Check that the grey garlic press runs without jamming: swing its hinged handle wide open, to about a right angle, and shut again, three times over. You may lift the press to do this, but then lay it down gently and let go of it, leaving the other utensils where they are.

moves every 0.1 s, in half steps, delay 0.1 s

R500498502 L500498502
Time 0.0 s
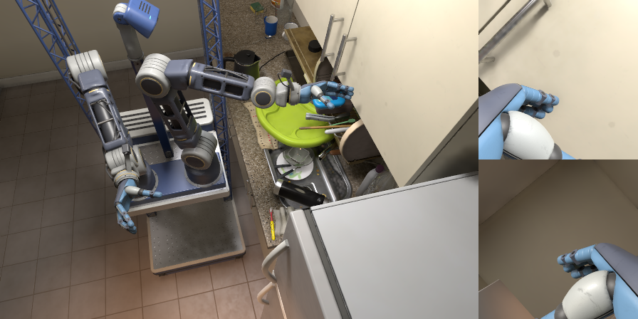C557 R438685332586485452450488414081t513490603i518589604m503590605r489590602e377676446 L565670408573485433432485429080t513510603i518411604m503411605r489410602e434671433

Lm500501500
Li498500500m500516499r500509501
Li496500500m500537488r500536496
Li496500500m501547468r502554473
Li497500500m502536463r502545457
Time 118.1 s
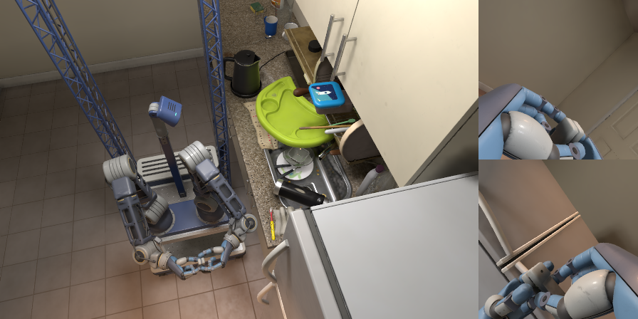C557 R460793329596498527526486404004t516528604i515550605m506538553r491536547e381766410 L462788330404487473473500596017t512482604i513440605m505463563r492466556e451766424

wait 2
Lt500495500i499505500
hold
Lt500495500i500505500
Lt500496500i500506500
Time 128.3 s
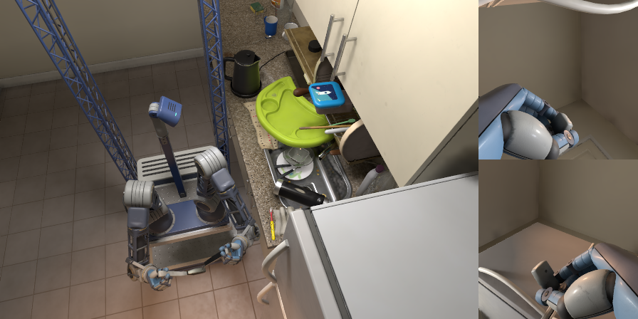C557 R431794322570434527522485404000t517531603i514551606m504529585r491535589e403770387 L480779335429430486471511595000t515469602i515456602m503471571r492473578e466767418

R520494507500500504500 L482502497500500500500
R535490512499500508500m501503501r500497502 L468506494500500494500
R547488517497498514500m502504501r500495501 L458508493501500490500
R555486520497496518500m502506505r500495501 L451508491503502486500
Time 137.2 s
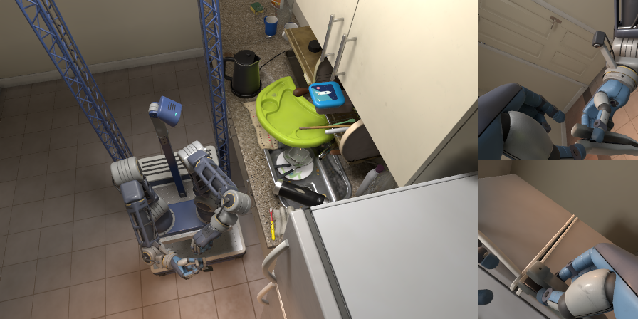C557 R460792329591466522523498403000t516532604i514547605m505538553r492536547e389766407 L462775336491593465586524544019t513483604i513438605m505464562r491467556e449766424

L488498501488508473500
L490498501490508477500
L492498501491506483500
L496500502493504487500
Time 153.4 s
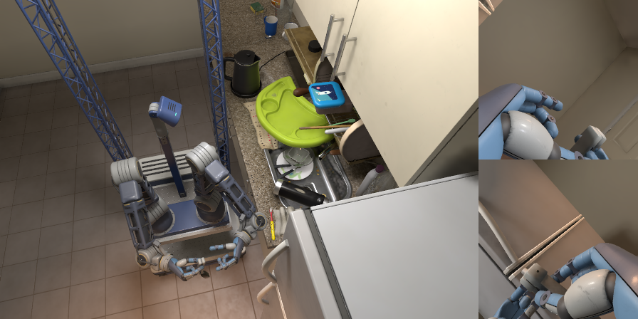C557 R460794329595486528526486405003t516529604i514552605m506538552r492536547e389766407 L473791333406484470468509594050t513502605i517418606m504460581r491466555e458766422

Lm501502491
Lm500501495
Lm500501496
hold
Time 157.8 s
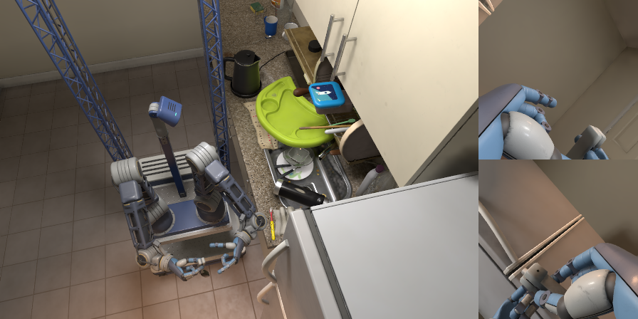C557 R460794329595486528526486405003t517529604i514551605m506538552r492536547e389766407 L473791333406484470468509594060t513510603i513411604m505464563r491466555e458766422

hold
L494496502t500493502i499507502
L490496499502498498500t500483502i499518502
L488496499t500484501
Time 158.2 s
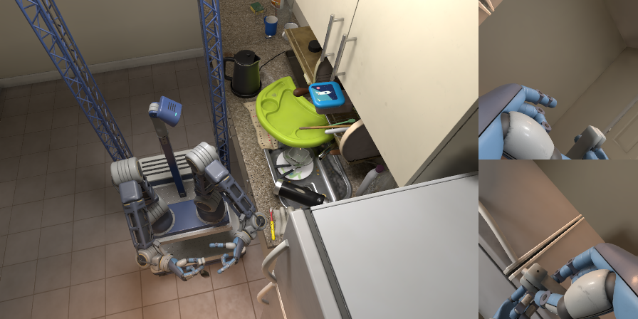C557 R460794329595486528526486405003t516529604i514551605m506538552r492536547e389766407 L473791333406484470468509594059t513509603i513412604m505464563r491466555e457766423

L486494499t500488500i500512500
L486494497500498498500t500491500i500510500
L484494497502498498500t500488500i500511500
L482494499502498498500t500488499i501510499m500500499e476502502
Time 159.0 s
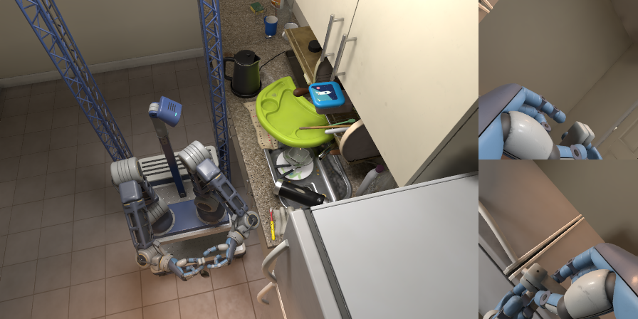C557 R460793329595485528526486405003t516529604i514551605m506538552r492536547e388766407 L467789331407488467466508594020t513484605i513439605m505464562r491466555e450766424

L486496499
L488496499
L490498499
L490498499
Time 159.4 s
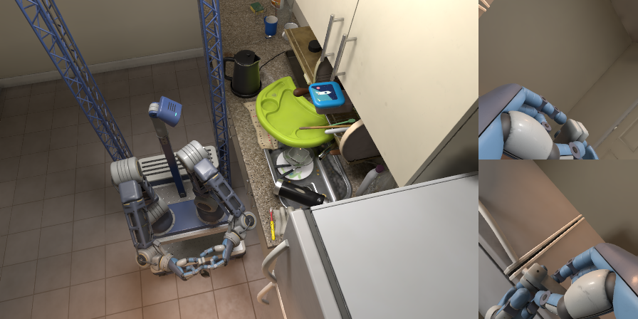C557 R460793329595485528526486405003t516529604i514551605m506538552r492536547e388766407 L464789330406488467466508594016t513481605i513441605m505464563r491466555e449766425

L490496499
hold
hold
R500498502
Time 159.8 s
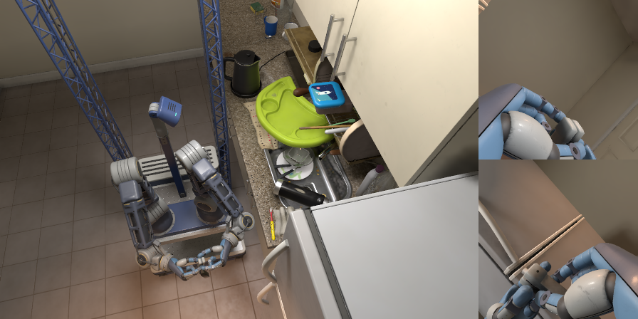C557 R460793329595485528526486405003t516529604i514551605m506538552r492536547e388766407 L462788330406488467466508594017t513482605i513440605m505464563r491466555e448766425

hold
Lt500495500i500505500
hold
Lt500495500i500505500
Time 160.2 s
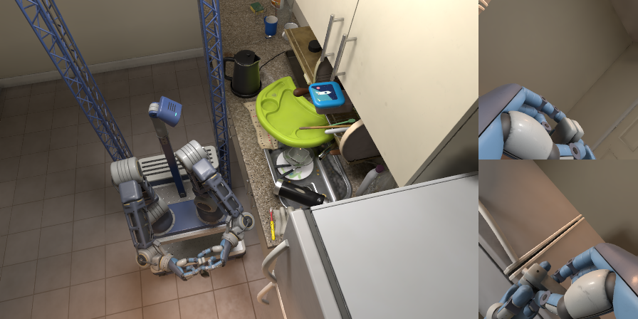C557 R460794329595486528526486405003t516529604i514551605m506538552r492536547e388766407 L462788330406488467466508594016t513481605i513441606m505464563r491466555e448766425

Lt500495500i500506500
Lt500496500i500506500
Lt500501500i500506500
Lt500491497i501509497m500500499
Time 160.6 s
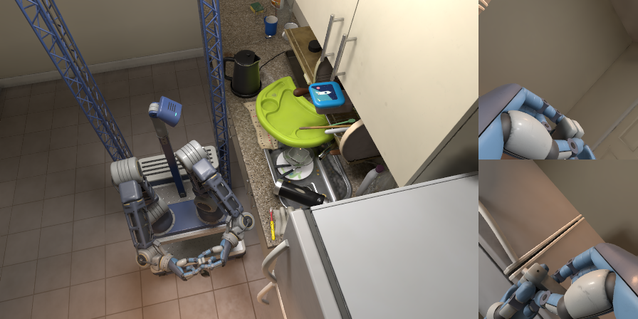C557 R460794329595485528526486405003t516529604i514551605m506538552r492536547e388766407 L462788330406488467466508594009t513476605i513447606m505464563r491466555e448766425

Lt503474490i505524489m500500498r500500498
Lt505461479i508534478m500500497
Lt506459476i509536475r500500498
Lt506459476i509536475m500500497r500500498
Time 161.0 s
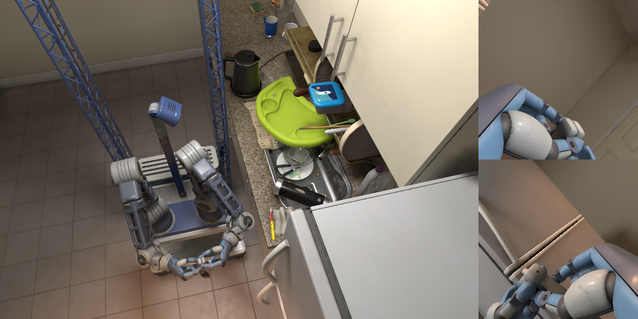C557 R460794329595485528526486405003t516529604i514551605m506538552r492536547e388766407 L462788330406488467466508594005t513475604i513450605m505463561r491466554e448766425

Lr500500498
Lm500500497r500500498
Lr500500498
hold
Lm500500497r500499498
hold
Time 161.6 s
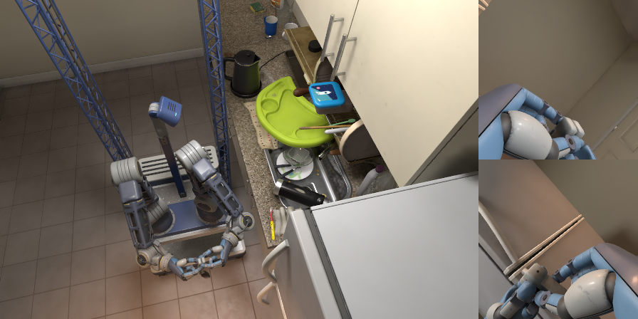C557 R460793329595485528526486405003t516529604i514551605m506538552r492536547e388766407 L462788330406488467466508594004t513474604i513450605m505463557r491466550e448766425

hold
R500496502498500506500t504533482i506467480 L498498502498502498500m500499498r500499498
R500494502497502512500t505537477i508463475 L498498502496506494500
R500494502497502516500t505539476i508462474 L498498502497508492500
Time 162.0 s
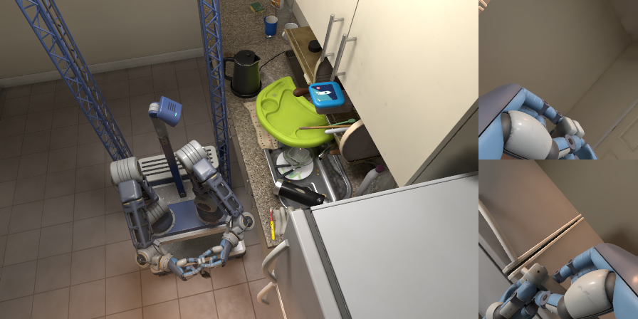C557 R460793329595489528526486405002t516529604i514551605m506538552r492536547e388766408 L462788330406489467466509594005t513474604i513450605m505463554r491464548e448766425

R500494502495502516500t505539475i509464475 L498498502497508492500
R500492500495502514500 L496496502495508492500
R500494500497500512500 L496496502496506494500
L496498502498504496500t505463478
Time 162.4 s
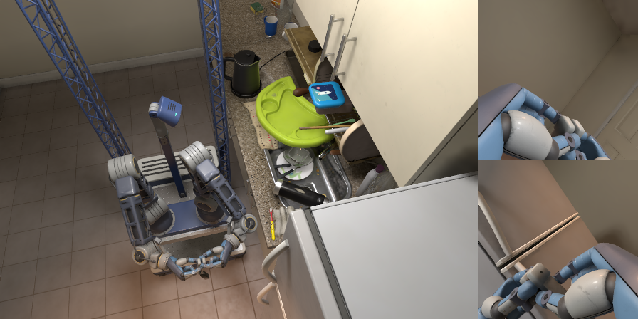C557 R460793329596500526526486405001t515530604i513549604m506538552r492536547e385766411 L462788330404494473472514595003t514472603i513450605m505462553r491464547e451766424

R502496502
R502496502500500500500
Ri508465477
Rm499497504r500497504
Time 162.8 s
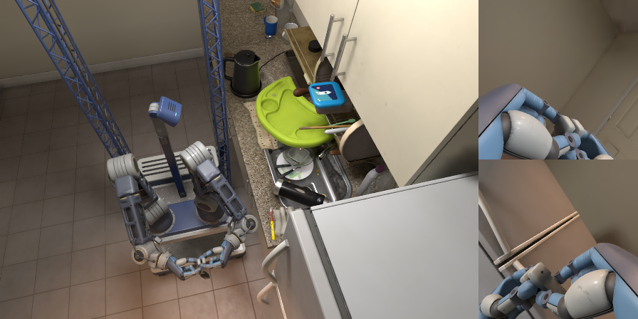C557 R460793329597501526526486404001t515530604i513549604m506538552r492536547e384766411 L462788330404495473473514595003t514472603i513450605m505462553r491464547e452766424

Rm499500508r499499508
Rm499500508r499499508
Rm500500507r500501509
Rm500498505r500500508
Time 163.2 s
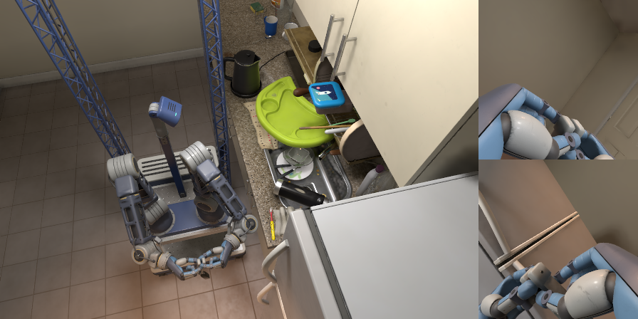C557 R460793329597501526526486404000t515530604i513549604m505536560r491534555e384766411 L462788330404495473473514595003t514471603i513450605m505462553r491464547e452766424

Rm500498505r500499507
Rm500498505r500499505
Rm500498505r500498505
Lt503464478i508537475
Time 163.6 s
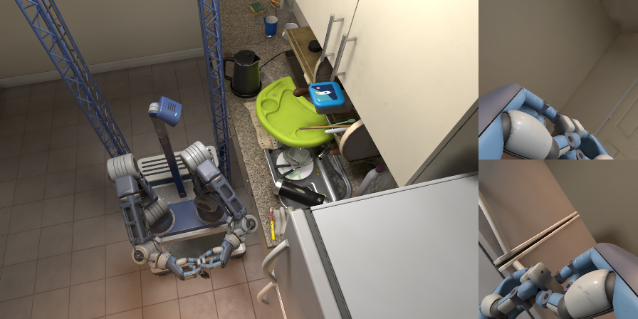C557 R460793329597501526526486404000t515530604i513549604m505534566r491533563e384766411 L462788330404495473473514595003t514471603i513450605m505462553r491464547e452766424

hold
hold
Li508537474m499502506r500502507
Lm499501507r500501508
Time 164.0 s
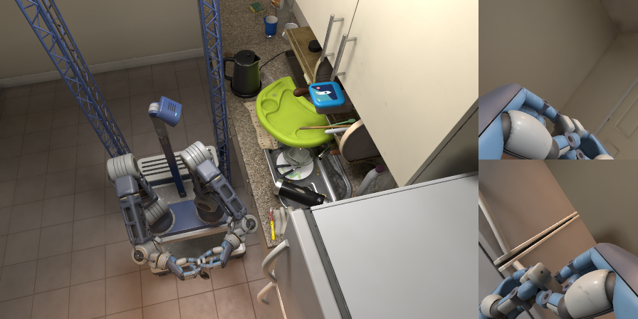C557 R460793329597501526526486404000t515530604i513549604m505533569r491532566e384766411 L462788330404495473473514595002t514471603i514450605m505462553r491464547e452766424

Lm500501507r500500508
Lm500501506r500500508
Lm500502505r500500507
Lm500502505r500501506
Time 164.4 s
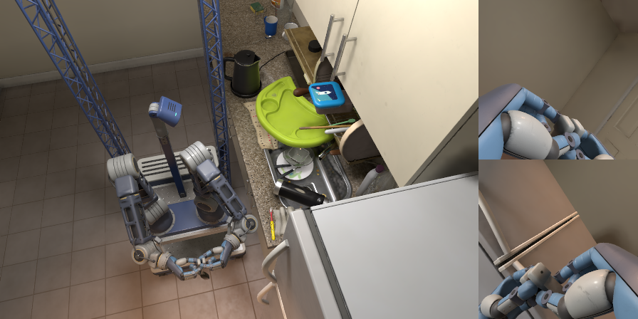C557 R460793329597501526526486404000t515530604i513549604m505533569r491532566e384766411 L462788330404495473473514595001t514471603i514450605m505465562r491466558e452766424

Lm500502505r500502505
hold
hold
Rm500498505r501499505
hold
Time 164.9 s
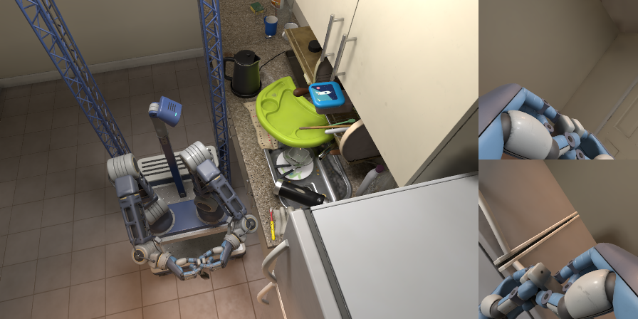C557 R460793329597501526526486404000t515530604i513549604m505533569r491532566e384766411 L462788330404495473473514595000t514471603i514450605m505467568r491468564e452766424

Rm500499505r500499505
Rm500499505r500499505
Rm500499505r500499505
Rm500500506r500500505
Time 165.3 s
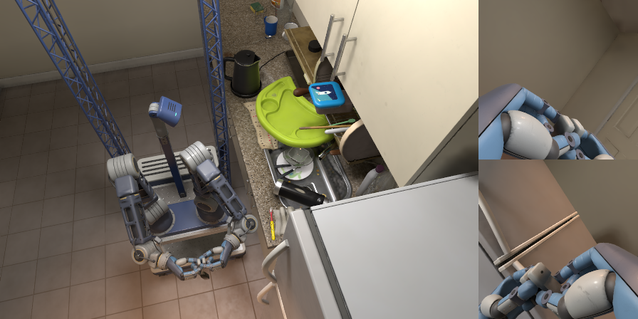C557 R460793329597501526526486404000t515530604i513549604m505531575r492531573e384766411 L462788330404495473473514595000t514471603i514450605m505467568r491468564e452766424

Rm499501506r500500505
hold
Rm500501506r500501506
Rm500503507r500502506
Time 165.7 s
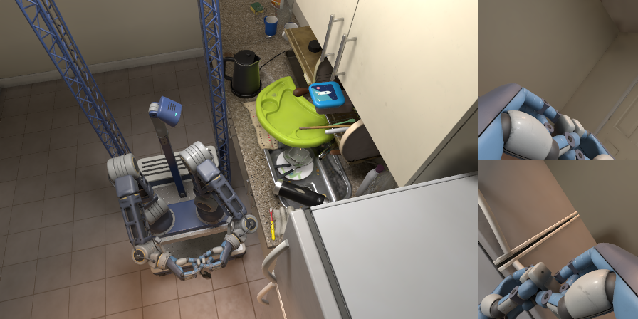C557 R460793329597502526526486404000t515530604i514549604m504529578r492530578e384766411 L462788330404495473473514595000t514471603i513450605m505467568r491468564e452766424

Rm500504508r500503506
Rm500506509r499504507
Rm500507510r499505507 L500498504
R494496502m499509510r499505507 L506498504
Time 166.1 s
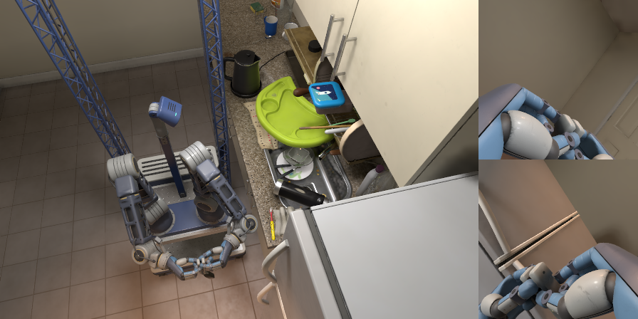C557 R460793329597502526526486404000t515530604i514549604m505529581r492531584e384766411 L462788330404495474473514595000t514471603i513449605m505467568r491468564e452766424

R486496499m498510511r500505507 L512500507500500502500
R480498495500500496500 L518500507498500504500
R474496492500500494500m498500503r500502504 L524498508498500504500
R471498490503500492500m499498503r500502505 L528496508500498506500
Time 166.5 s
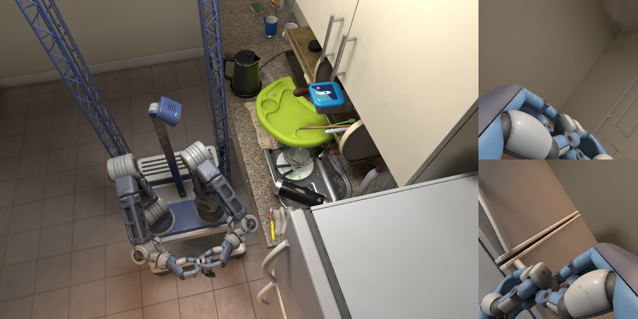C557 R459793329596501527527485405000t516530604i513551605m506532585r491533588e385766411 L462788330403494475474514595000t514471603i513449605m505467568r491468564e452766423

R471498490503502492500m499496502 L528496508499498508500
R474498492m498496502r500504506 L524498506498498506500
R480498495502502494500m498498502r499507507
R492498497502502496500m498501502r498510508 L508498503
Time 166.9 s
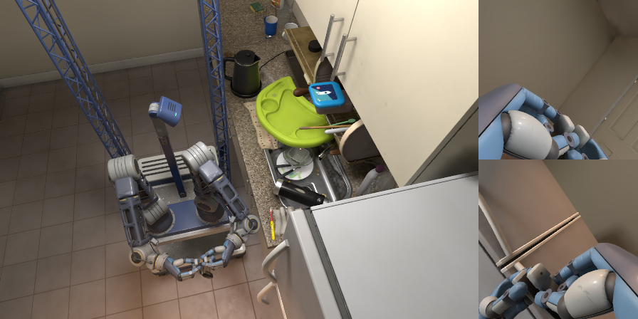C557 R457793328596499528527485405000t516529604i513550605m505528586r491531588e385766410 L464788331403491476474514596000t513470603i514450605m505467568r491468564e454766423

R502496498m500504502r497512509 L500498500
R502494500 L498500500
R498496500500502498500 L502500502500498500500m500501505r500501505
R498494500m501503501r500501502
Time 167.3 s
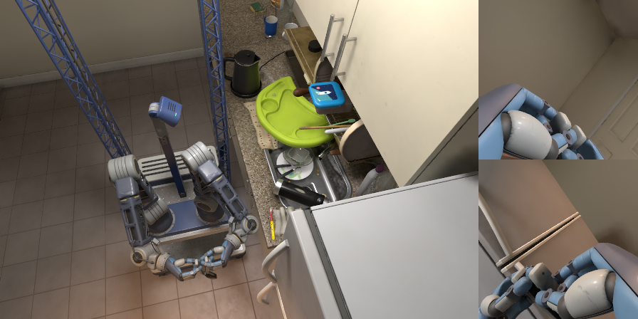C557 R458793328596498527527486405000t515530604i513550605m503528586r492533590e385766410 L463787330404490475474514595000t514466601i515455602m505467566r491468564e453766423

R498494500m501505502r500502503 Lr500501505
Rm501507503r500503504 L502500502500500500500m499499507r500501505
Rm500508505r500506507 Lm499499508r500501505
R494496500m499509507r500508507 L504500504m499498509r501500505
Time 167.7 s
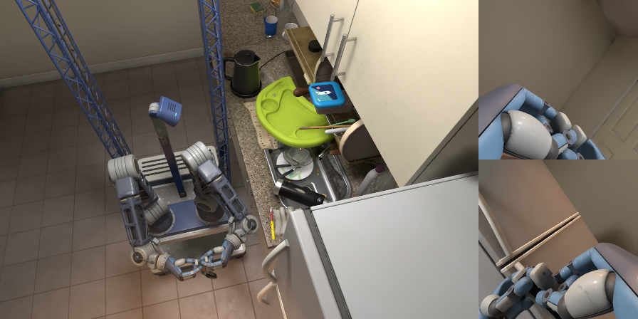C557 R458793328596498527527485405000t515530604i513550605m505530584r491531589e385766410 L463787330404491475474514595000t514467602i515455602m505469568r491469570e453766423

R480500497503500490500m499509509r499510508 L514496507497500508500
R466504492505500484500m499506508r497511509 L525490510497500516500
R453510485505500480500 L539486511495500520500
R447510484506500476500 L543484513494500524500
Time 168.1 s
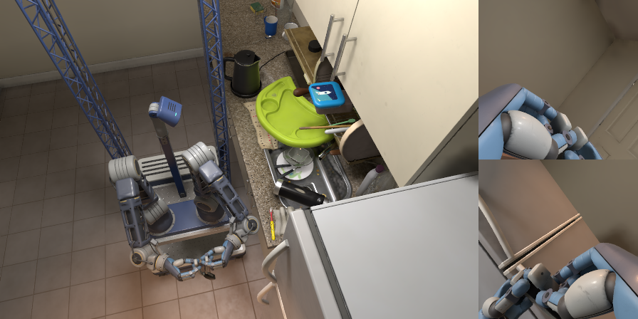C557 R456793328596494528527485405000t515530604i513552606m505533587r491533590e386766409 L464787331404487476474514596000t513467602i515455602m504470569r492470573e454766423

R447512484508500474500 L541484511494500526500
R449512487508500472500 L539484511492500528500
R449510487508500470500 L541484511492500530500
R447510484508500470500 L541486511492500530500
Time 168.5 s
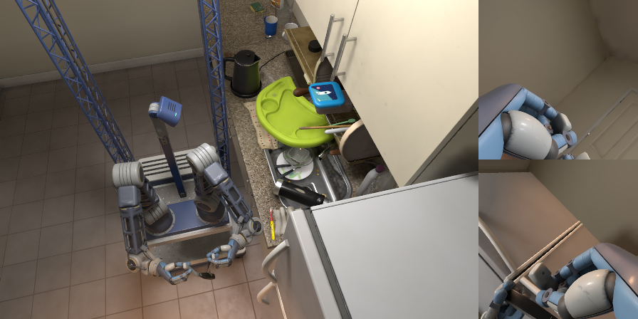C557 R448794326593476530526484405000t515530604i513552606m504534589r491533591e391767403 L469784332407470478474513596000t513468602i515455602m504470569r493470573e459766421

R445510484508500470500 L539486511492500530500
R447508486508498470500 L539486511492500532500
R449508487508498470500e535512450 L539486511492500530500m501499507r499499506
R451510487508500472500 L539488511492500528500m502498508r498498507
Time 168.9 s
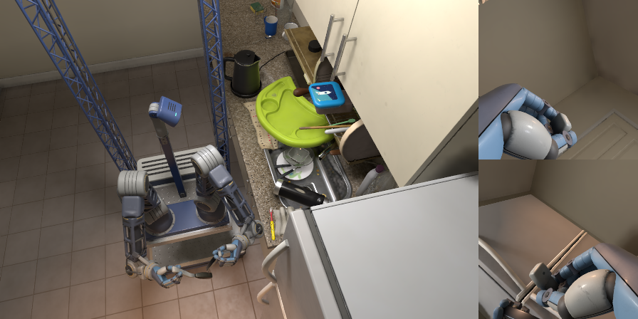C557 R440795324585456530526484405000t515530604i513552606m504535589r491534592e397768395 L475781334415450482473512596000t513467602i515455602m504470569r493470573e463767419

R453508489506500474500 L537490511494500526500m502497509r498497508
R455508489506500474500 L533490510494500524500m501495510r499494509
R461508489507502478500 L532490508495498522500m499493512r500493510
R465506490505502482500e496508474 L532492508495498520500m497493512r500491510
